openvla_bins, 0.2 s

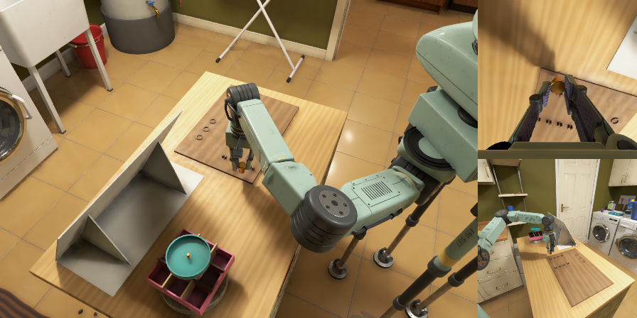R 9 12 1026, 0 64 76, -98 -14 11, 25. Base. Camera 861, 0 -65 -76

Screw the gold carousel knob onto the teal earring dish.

117 139 97 128 115 113 30 128 128 128
